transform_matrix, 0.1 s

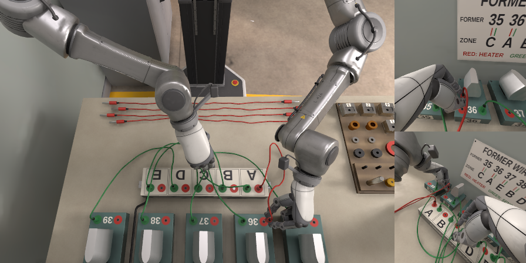R 671 12 180, -13 16 -98, 96 26 -9, 8, tips 16 33 134, 17 68 135, 7 47 80, -10 44 72. L 831 183 114, 19 -54 -82, -94 -34 1, 2, tips 16 -38 135, 17 -62 137, 7 -49 68, -11 -47 60. Base. Camera 888 8 844, -40 -4 -92, -1 100 -4
right matrix: -0.239 0.962 -0.131 0.671 0.952 0.259 0.163 0.012 0.191 -0.086 -0.978 0.180; gripper: 0.008; thumb: 0.016 0.033 0.134; index: 0.017 0.068 0.135; middle: 0.007 0.047 0.080; ring: -0.010 0.044 0.072
left matrix: 0.283 -0.940 0.189 0.831 -0.770 -0.340 -0.539 0.183 0.571 0.007 -0.821 0.114; gripper: 0.002; thumb: 0.016 -0.038 0.135; index: 0.017 -0.062 0.137; middle: 0.007 -0.049 0.068; ring: -0.011 -0.047 0.060
base: 0.000 0.000 0.000

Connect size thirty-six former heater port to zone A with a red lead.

right matrix: -0.225 0.968 -0.109 0.646 0.974 0.227 0.009 -0.029 0.033 -0.104 -0.994 0.180; ring: -0.011 0.044 0.071
left matrix: 0.283 -0.940 0.192 0.831 -0.771 -0.342 -0.538 0.182 0.571 0.005 -0.821 0.106; gripper: 0.000; thumb: 0.021 -0.049 0.132; index: 0.018 -0.049 0.133; middle: 0.007 -0.049 0.069
